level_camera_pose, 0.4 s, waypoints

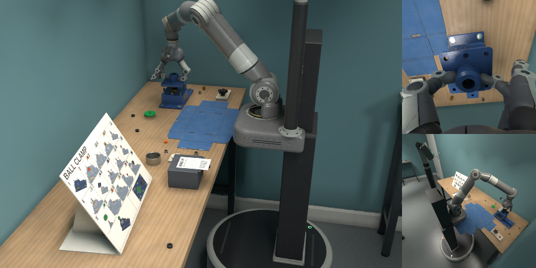R -143 830 2225, 0 100 0, -93 0 38, 42, tips 0 -35 159, 30 104 173, 0 30 159, -30 94 176. Base. Camera 953, 0 45 89, 100 1 0
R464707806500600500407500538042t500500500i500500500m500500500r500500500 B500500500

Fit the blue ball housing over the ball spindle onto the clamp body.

R464710806500600500407500538027t500521490i500503498m500469483
